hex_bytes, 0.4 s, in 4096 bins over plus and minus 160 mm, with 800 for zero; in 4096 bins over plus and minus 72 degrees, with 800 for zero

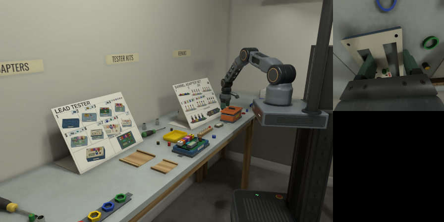R 468 514 1911, 0 100 0, -59 0 -81, 65. Base. Camera 540, 0 28 96, 100 1 0

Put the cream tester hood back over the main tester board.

8018026918008008006A1800800800
